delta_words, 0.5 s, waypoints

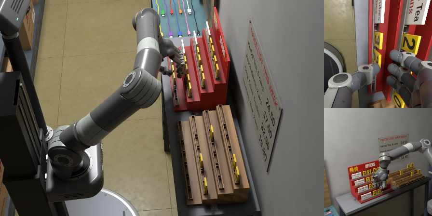R 8 1357 1462, 32 95 3, 94 -33 8, 16, tips 0 -8 174, 30 31 178, 0 30 178, -30 30 178. Camera 1448, -2 73 68, 100 2 0

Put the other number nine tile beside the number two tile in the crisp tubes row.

R right 32 up 50 near 88 tipaway 0 open 1t500500501i500500500m500500500r500500500
